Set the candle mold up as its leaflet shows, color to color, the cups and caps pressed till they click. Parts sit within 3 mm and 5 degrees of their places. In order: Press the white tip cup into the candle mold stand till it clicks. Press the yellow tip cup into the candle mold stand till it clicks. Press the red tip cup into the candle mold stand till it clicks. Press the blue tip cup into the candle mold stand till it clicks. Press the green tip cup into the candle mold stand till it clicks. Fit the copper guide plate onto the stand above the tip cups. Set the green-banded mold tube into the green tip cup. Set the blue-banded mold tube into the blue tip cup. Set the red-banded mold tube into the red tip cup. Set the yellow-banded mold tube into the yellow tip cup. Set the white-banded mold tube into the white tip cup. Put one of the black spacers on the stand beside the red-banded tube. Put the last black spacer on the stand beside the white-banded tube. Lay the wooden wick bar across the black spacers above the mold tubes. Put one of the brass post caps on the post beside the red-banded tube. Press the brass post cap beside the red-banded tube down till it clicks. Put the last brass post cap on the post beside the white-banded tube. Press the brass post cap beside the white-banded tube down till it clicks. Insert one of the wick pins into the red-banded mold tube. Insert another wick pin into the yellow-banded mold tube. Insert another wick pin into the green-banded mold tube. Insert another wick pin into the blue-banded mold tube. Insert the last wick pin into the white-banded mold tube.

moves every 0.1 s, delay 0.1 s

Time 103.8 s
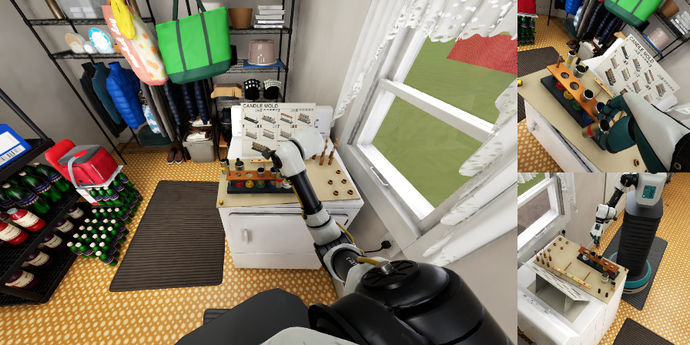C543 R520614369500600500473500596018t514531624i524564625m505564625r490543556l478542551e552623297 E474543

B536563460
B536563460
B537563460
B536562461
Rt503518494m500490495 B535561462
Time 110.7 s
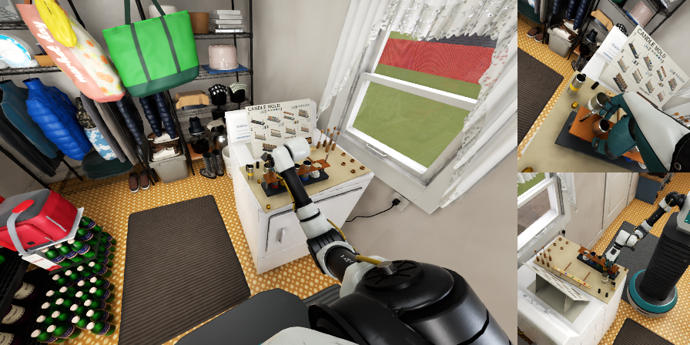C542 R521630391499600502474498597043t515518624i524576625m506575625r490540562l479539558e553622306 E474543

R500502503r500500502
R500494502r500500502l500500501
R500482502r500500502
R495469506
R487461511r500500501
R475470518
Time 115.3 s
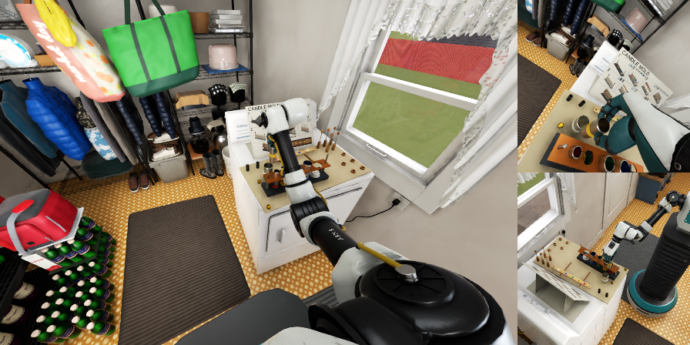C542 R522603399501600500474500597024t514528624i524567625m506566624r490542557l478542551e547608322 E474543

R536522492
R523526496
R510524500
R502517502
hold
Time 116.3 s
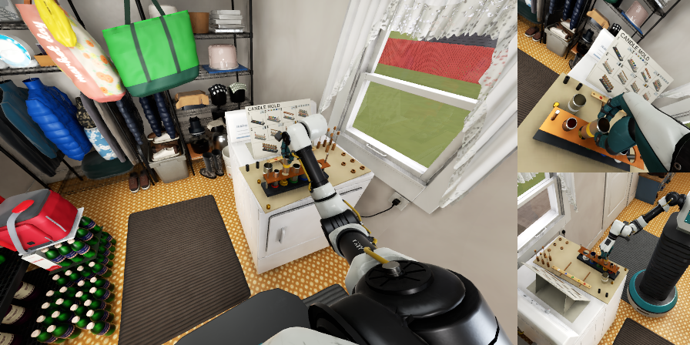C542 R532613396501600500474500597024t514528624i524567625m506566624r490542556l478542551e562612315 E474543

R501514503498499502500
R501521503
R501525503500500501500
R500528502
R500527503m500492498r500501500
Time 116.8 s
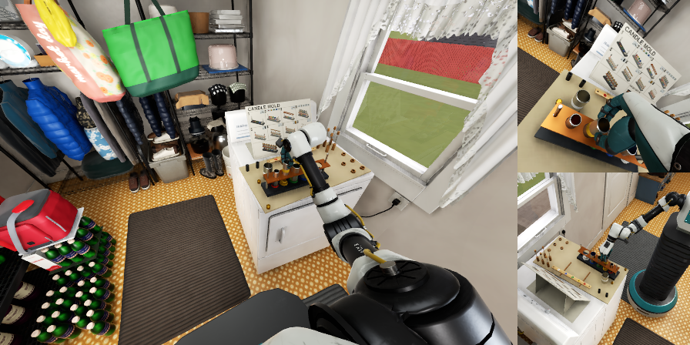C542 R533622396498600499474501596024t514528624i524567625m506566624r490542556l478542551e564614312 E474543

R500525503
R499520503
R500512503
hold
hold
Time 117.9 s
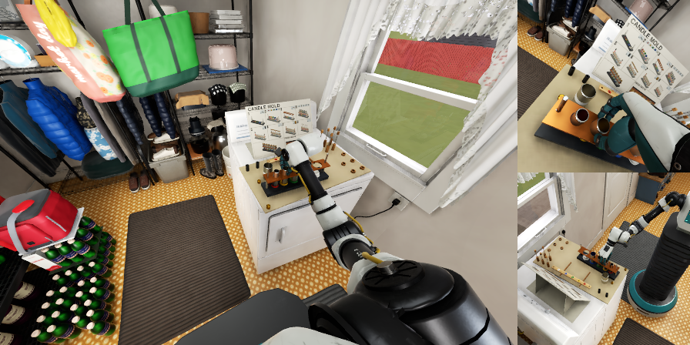C542 R532630396498600499474500596028t514525624i524568625m506567625r490543556l478542551e564617309 E474543

R498478504500498500500t501485500i500515500m500516500r500500504l501497503
R490479510500492499500t501488500i500511500m500512500r500499504l501498505
R482486517500486499500
R476496521500482499500r500497504l500500502
R475502522500481499500r500498504l500501503
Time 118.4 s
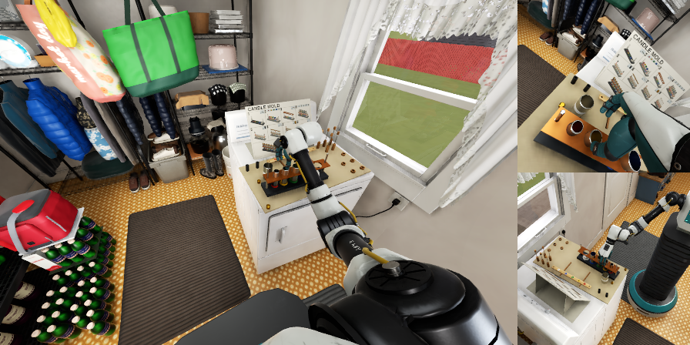C542 R526621401499600499458500591057t515511624i524583625m506583625r490541561l479539556e557612317 E474543

R476507522500481499500r500499504
R476509522500481500500r500500502l500500503
R478512521501482500500r500500502
R481515519501485500500
R488518514500490499500l501500501
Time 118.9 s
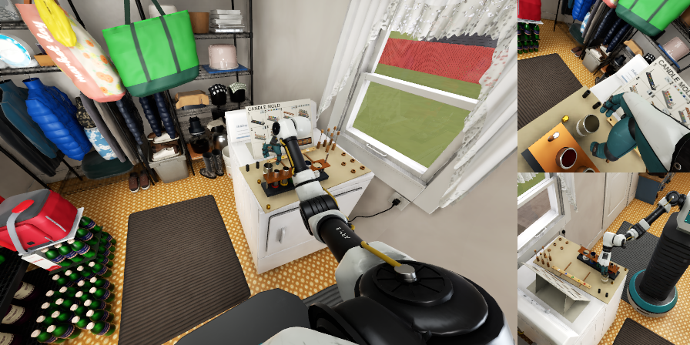C542 R516624409500600499433501575057t515510624i524583625m506583625r490540566l478539559e547606324 E474543

R495518509
R499513505
hold
hold
R500503504
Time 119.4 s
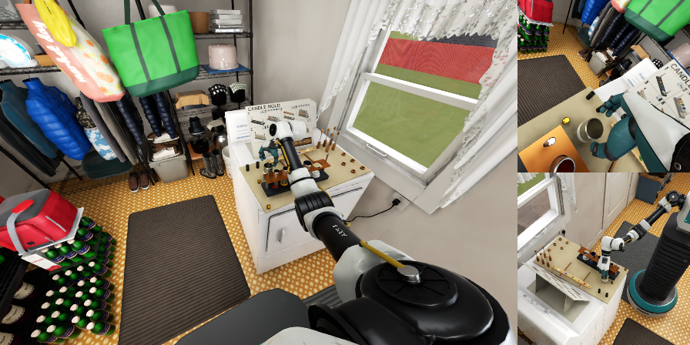C542 R513629411501600499429501571057t515510624i524583625m506583625r490540566l479539560e544604325 E474543

hold
R499509504
R499518504500499501500
R499523503501499501500
R500521503
R499515503
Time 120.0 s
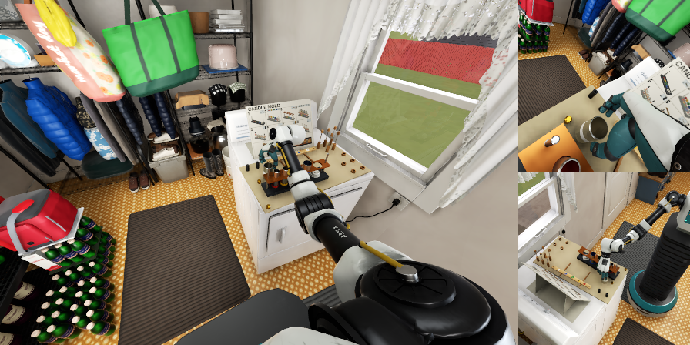C542 R513634411500600500429500570057t515510624i524583625m506583625r490540566l479539560e544606324 E474543

R500509504
hold
hold
hold
Rt500512500i500488500m500488500
Rt501506500i500497500m500497499r500500499
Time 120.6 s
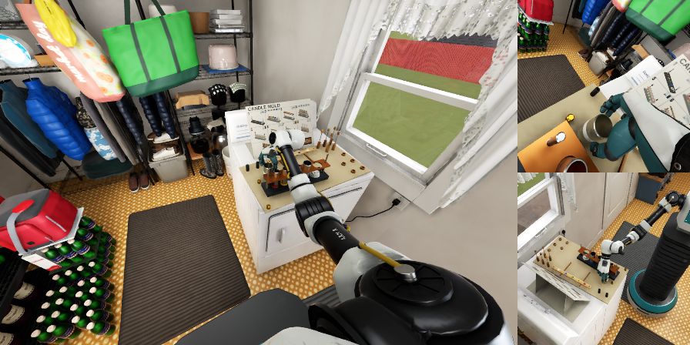C542 R513638411500600501429499570057t515510624i524583625m506583625r490540566l479539560e544607323 E474543

Ri500497500m500497500r500501500
Rt500499500i500498500m500498500r500501500
Rt500508499i499494499m500494499r500500499l500500499
Rt501516498i499490499m500490498r500500497l500500497
Rt500501500i500499500m501500500r500499500l500499500
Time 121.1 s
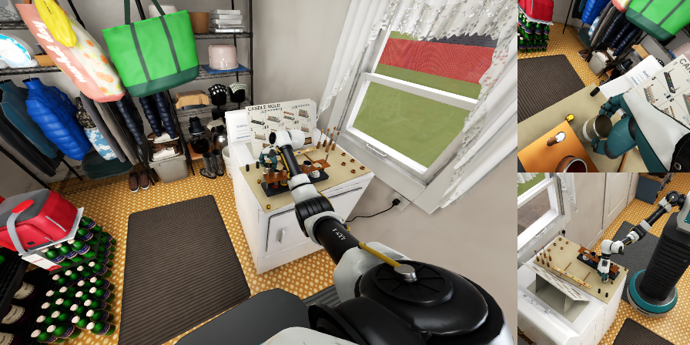C542 R513638411500600501429499570043t515517624i524575625m506575625r490541566l479539560e544607323 E474543

Rt501507499i500496499m500497499r500500499l501500500
Rt501515497i499492498m500493498r500501498l500501498
Rt502521495i499489498m499490497r500500497l501500497
R499495504t502520496r500500497l501500497
R500481504t501521496i499489499m500490498r500500497l501501498
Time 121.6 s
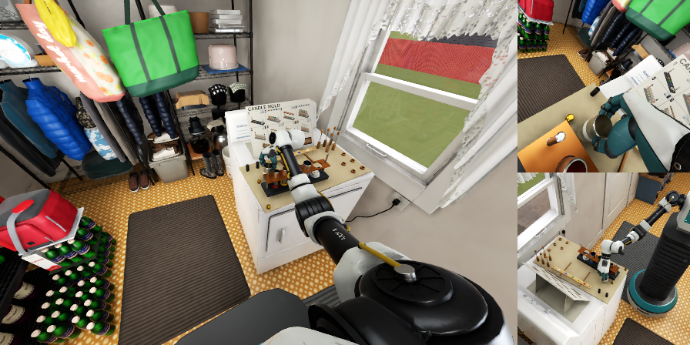C542 R513638411500600501429500570039t515519624i524574625m506573625r490541563l479540557e544607323 E474543

R502464504i499489498l500500498
R506453504r500500497l500500498
R513449504m500490497r500501497l500500498
R521451504
R532458505
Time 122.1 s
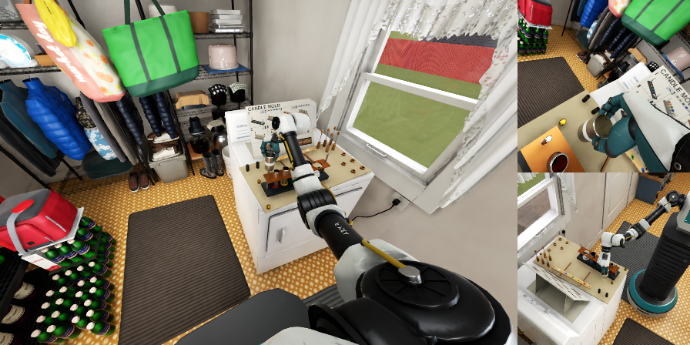C542 R516619411500600501429499570039t515519624i524574625m506573625r490540559l479540553e546601327 E474543

R542469505499500500500t502521495r500501498l500501499
R550480506
R555489507
R556496507r499501499l500501499
R556498508500501500500
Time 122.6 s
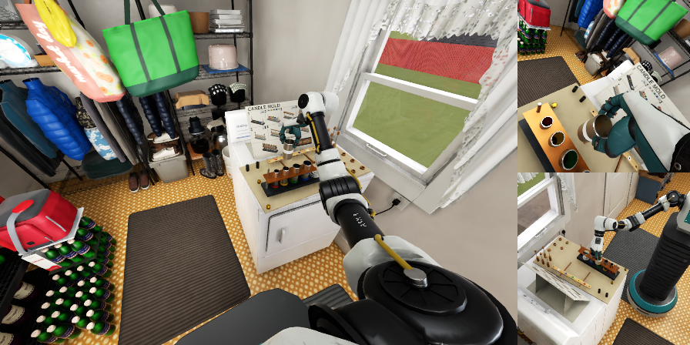C542 R538603411500600501429500570039t515519624i524573625m506573625r490542556l478541552e561592330 E474543

R557500508
R559503509
R555510509
R547519509501501500500
R534526509
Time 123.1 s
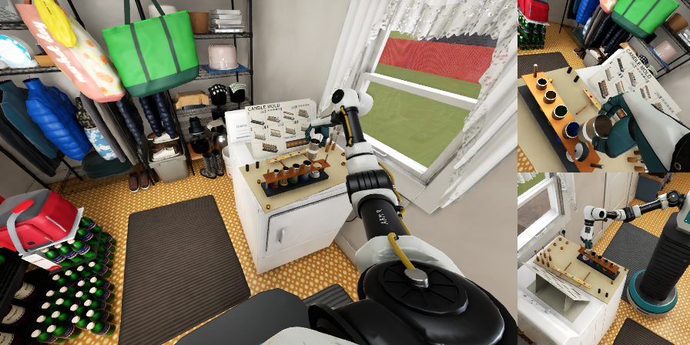C542 R565604412500600500429500571039t515519624i524573625m506573625r490543556l478542551e576585328 E474543

R520525509500501500500
R509517509
R505508509
R505503509
hold
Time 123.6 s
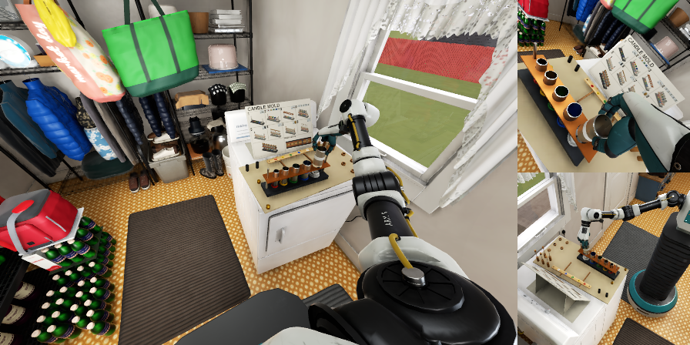C542 R573613412500600500429500571039t515519624i524573625m506573625r490543556l478542551e578585327 E474543

hold
R506507509
R506514509500501499500
R505522509
R505526509
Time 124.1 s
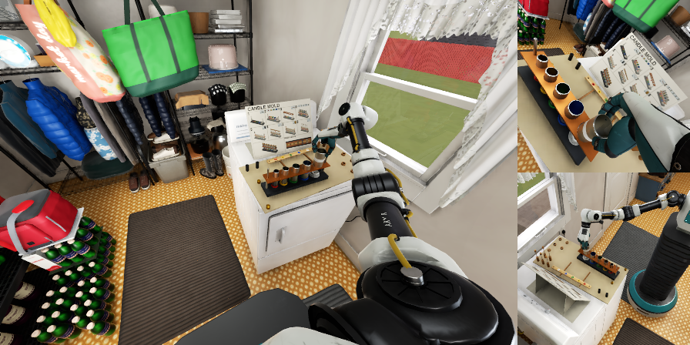C542 R573617412501600500430500571039t515519624i524573625m506573625r490543556l478542551e578586326 E474543

R506529508
R507528508
R508524509
R507520509
R507513509
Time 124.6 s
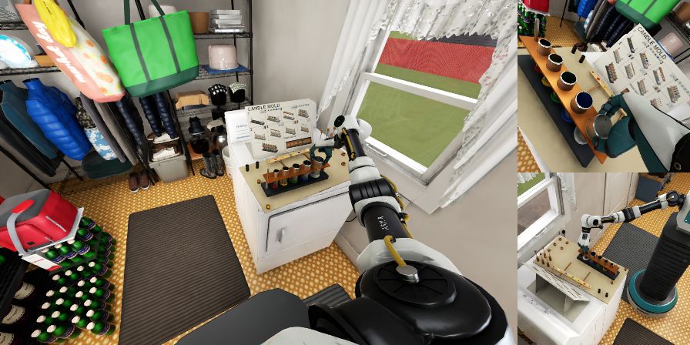C542 R573629412501600501429500571039t515519624i524573625m506573625r490543556l478542551e577590325 E474543

R507508508
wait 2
R507506508t501511498i499495499m500495499
R507505508t500501500i500499500m500499500
Rt500498500i500502500m500502500
R507502509t500496500i500504500m500504500
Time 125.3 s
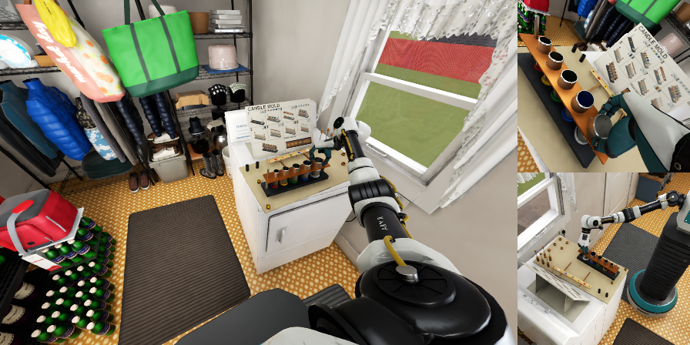C542 R573630412501600501429500571040t515519624i524574625m506574625r490543556l478542551e577590325 E474543

R506489509t500492500i500509500m500509500r500499502l500499501
R505478509m500508500r501497503l500500503
R506482509t500496500i499505500r500498506l500499503
Ri499501500r500499504l501498506
R505500510r500500503
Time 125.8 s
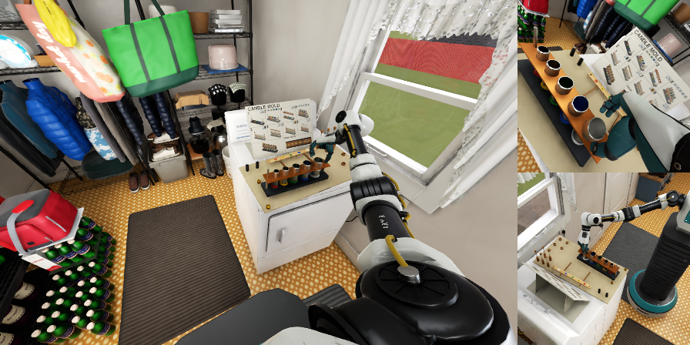C542 R573623412501600500430500571057t515510624i524583625m506583625r490540559l478541553e578588325 E474543

Rr500500502l500500503
R506502509r500500502l500500502
R496495510500502500500t500513500i500488500m500488500r500500504l501499502
R477484512501505500500t500512500l501499502
R459484513501507501500t500512500i500488500m500488500
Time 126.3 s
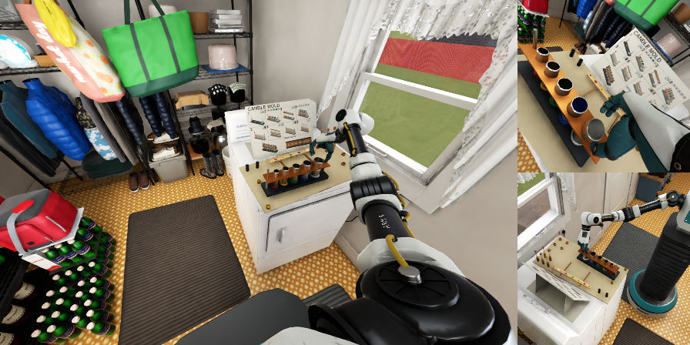C542 R572621413501600501430500571053t515513624i524581625m506581625r490540564l478539559e577588326 E474543

R449496513500509501500t501502500i500499500m500499500
R446508514499509500500t501509498i500496499m500496499r500501498l500500498
R446513514499509500500t500500499i500499500m500499500r500501500l500500499
R447514513500510500500t500507498i500494499m500494498r500500499l500500499
R448514512500510500500t500497501i500501500m500501500r500500501l500500501
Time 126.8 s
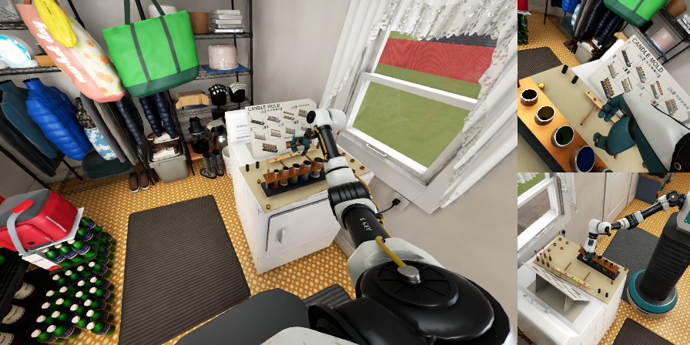C542 R546619416501600500441500580027t516527623i524569625m506569625r490541565l479539559e563596327 E474543

R447514511500509500500t500506500i500498500m500498500r500500499l501500500
R445515512500509500500t500496501i500502500m500502501r500500501l500500501
R444516512500509500500t500505499i500497500m500497500r500500499l500500499
R444515513500509500500t500497501i500501501m500501501r500500501l500500501
R444515513500509500500t500498501
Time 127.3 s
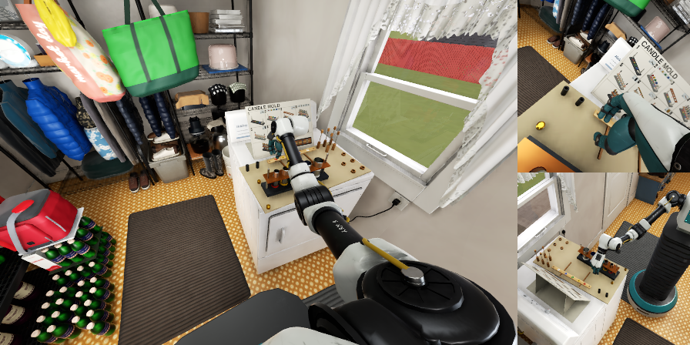C542 R519626420500600500456500590026t515527624i524568625m506568625r490541565l479539559e541600328 E474543

R444517513500509500500i500502500
R447519513500508500500
R451522512500507500500
R463523511500505500500
R479523509500503500500
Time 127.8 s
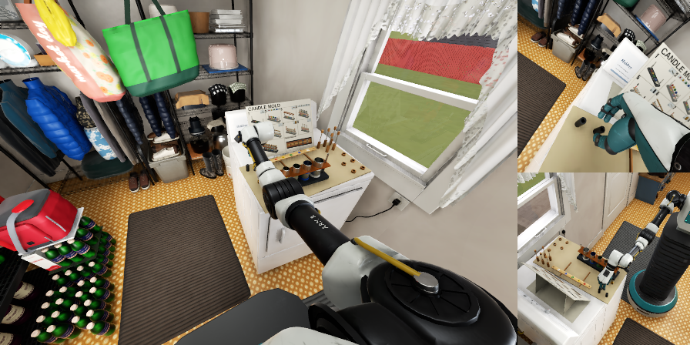C542 R490635424499600500471500596028t515525625i524569625m506569626r490541566l479539560e517589329 E474543

R492519508
hold
hold
hold
hold
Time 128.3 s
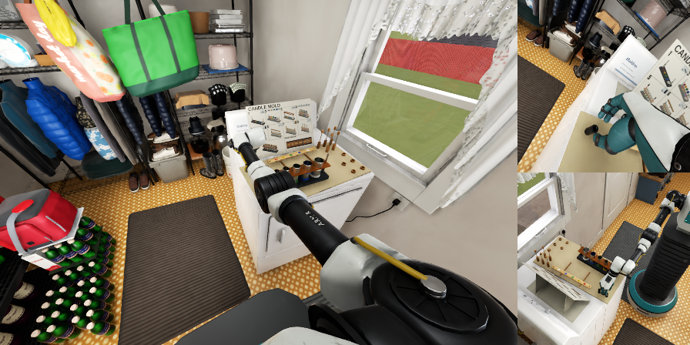C542 R487640424499600500473500596028t515525625i524569625m506569626r490541566l479539560e515588329 E474543

R498515507500500499500
R498526508
R498529508501500499500
R497522510
R497515509
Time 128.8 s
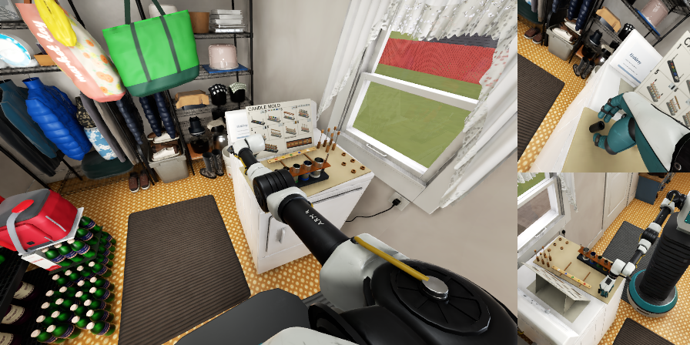C542 R487647424500600501474499597028t515525625i524569625m506569626r490541566l479539560e515586329 E474543

hold
hold
hold
Rt500507500i500495501m500493500
Rt500511500i500489501m500488500
Rt500506500i500489500m500492500
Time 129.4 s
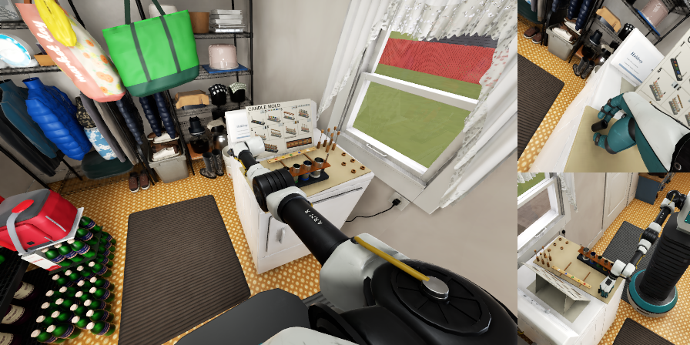C542 R487649424500600501474499597023t515528625i524567626m506566626r490541566l479539560e515586329 E474543

Rt500505499i500492499m500494499
Rt500504499i500497499l500500499
Rt501509497i499497498m500496497r500500498l500500498
R497503510t501512496i499496498m500495497r500500497l501500497
R498491509
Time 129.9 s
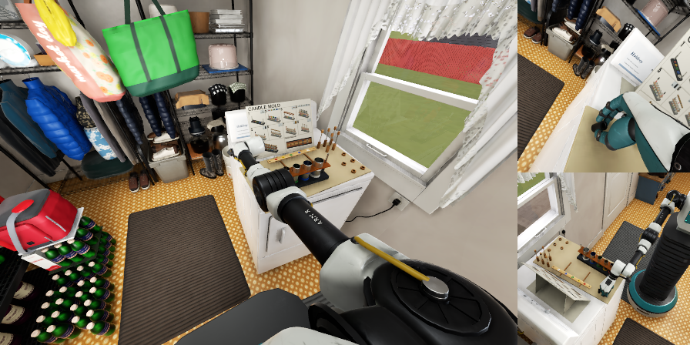C542 R487649424500600501474499597010t515534624i524559625m507560625r490541564l479539558e515586329 E474543

R499477508499499500500i499494499m499494498r500500497l501501497
R503464501498496500500r500500497
R508457493498492500500i499494498l500500498
R515456483499489500500t501510497i498493497r500500497l500500498
R520460477500486500500t501512496m500494497l500500498
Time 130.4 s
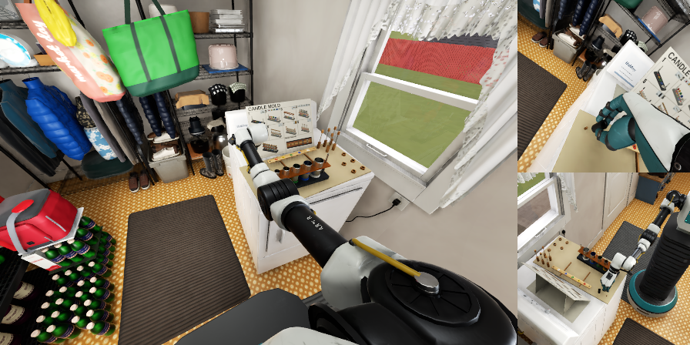C542 R489632421500600500467500594009t515535624i524559626m506559625r490541561l479540555e518593327 E474543

R523466472499483500500t502514495i498492497m500493497r500501497l500501498
R524470470499481500500r500501497l500501498
R524474470499480500500
R524476470499481500500r499501498l500501499
R524478470499481500500
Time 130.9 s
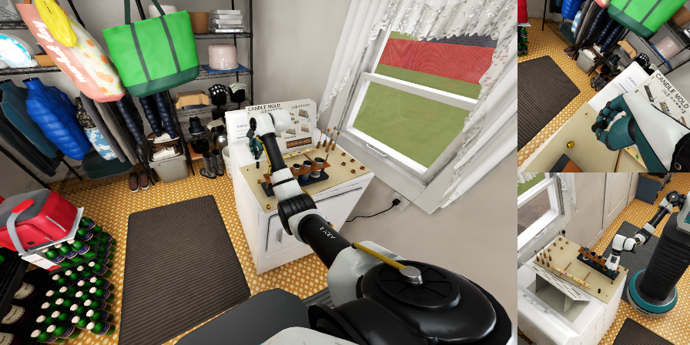C542 R500614405500600501440499580008t515535624i524559625m506559625r490541557l479541552e532605324 E474543

R524480470499481500500
R523485472498482500500
R520491476498484500500
R512503486499489500500
R506511495
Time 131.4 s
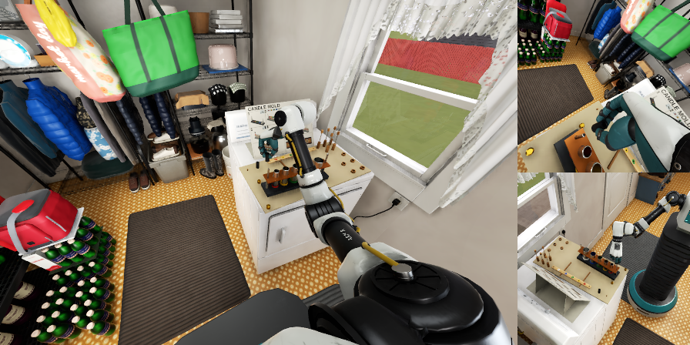C542 R511605390500600500420500559008t515535623i524559625m506559625r490542556l478541551e551607322 E474543

R501512500499498501500t502511497i499493498m500494498r500501499l500501499
R500506502t502509497i499494498m500495498
R500503503499500500500t502509498
hold
R501502503
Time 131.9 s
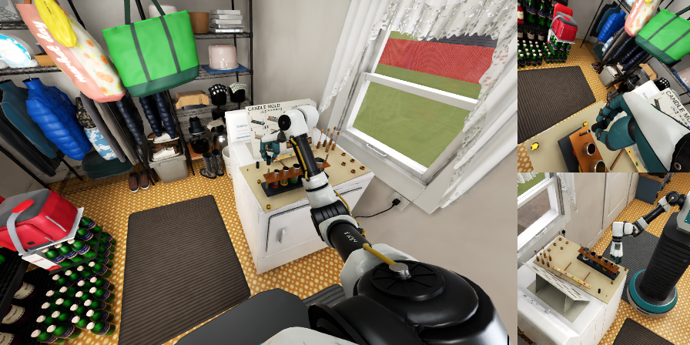C542 R512608389499600500418500557009t515535624i524559625m506558625r490543555l478542551e555608321 E474543

hold
hold
R500507501500499499500
R501511499500499497500
R501515500
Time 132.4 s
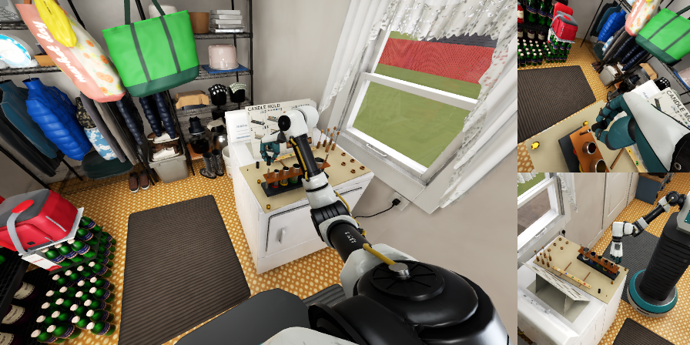C542 R512609388500600500418500557009t515534624i524559625m506558625r490543555l478542551e555608320 E474543

R500515501
R500515502
R500513503
hold
R500505503
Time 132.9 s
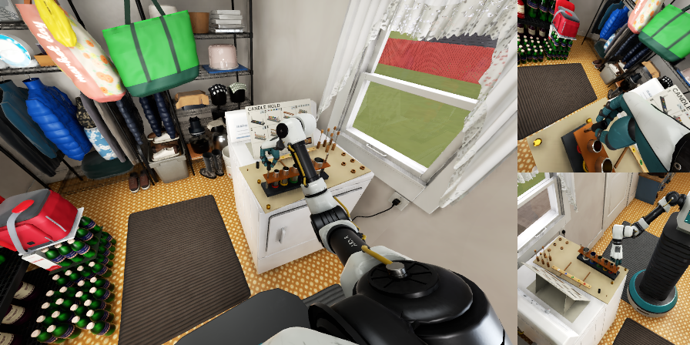C542 R512615388502600500418502557009t515534624i524559625m506558625r490543555l478542551e555611318 E474543

hold
hold
R500513502
R499523502
R499527502
R500523503
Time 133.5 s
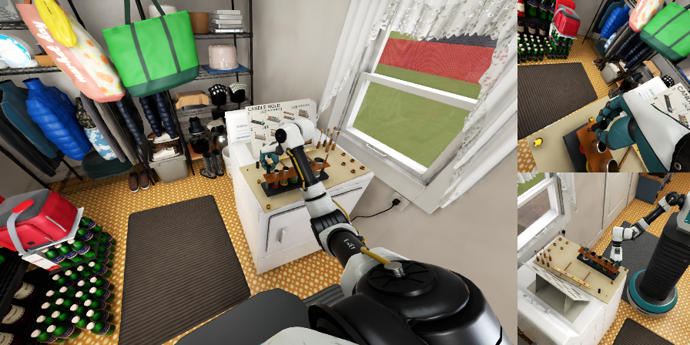C542 R512620388502600500418502557009t515534624i524559625m506558625r490543555l478542550e555613316 E474543

R500520503
R500517502
R500512502
hold
Rt502511496
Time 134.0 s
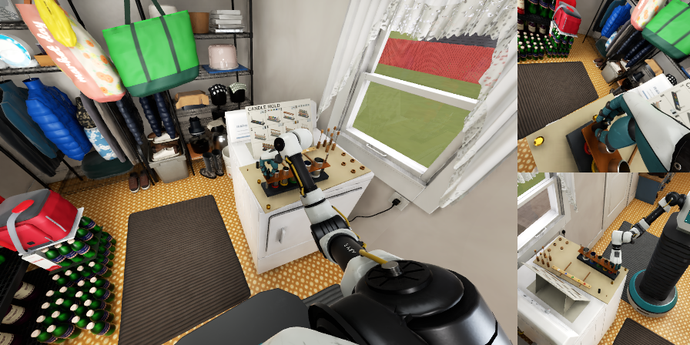C542 R512627388502600500418502557009t515535624i524558625m506558625r490543555l478542550e555616313 E474543

R500503503500500500500t502513496i498493498m500495498
Rt502511496i498494498m500496498
Rt501505498i499497499m500498499
R500502503t500500501i501500500m500499500
Rt500498500i501502500m500502500
Rt500496500i500504500m500504500
Rt500491500i500510500m500510500r500499502l500499501
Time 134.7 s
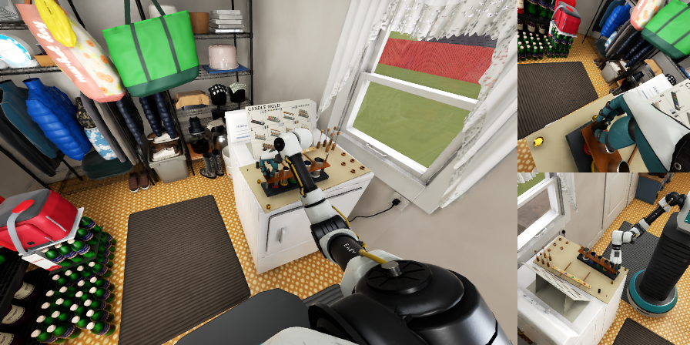C542 R512627388502600500418501557011t515533625i525560626m506559625r490543555l478542550e555616313 E474543

Rt500492500i499509500m500509500r500498506l501497503
Ri500506500m500506500r500499504l501498506
Rr500497504l501499504
Rr500499505l500500502
Ri500499500l500500502
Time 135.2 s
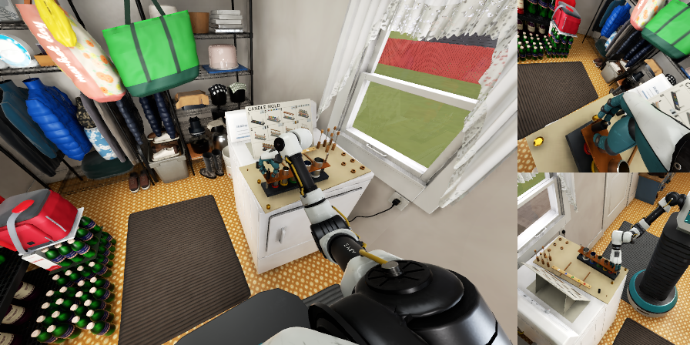C542 R512627388502600500418501557029t515525624i524569625m506569625r490541560l478540555e555616313 E474543

hold
R500502502r500500502
R500496502l500500502
R500486502r500500501
R497474505500501500500
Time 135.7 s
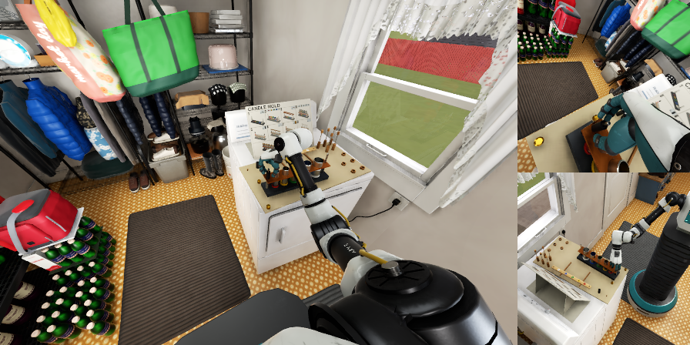C542 R512626388502600500418501557029t515524624i524568625m506569625r490540565l478540558e556616313 E474543

R491467508500504500500l501500501
R481473513500508500500
R472491518500513500500l501499501
R468509520500515500500
R470518519500514500500
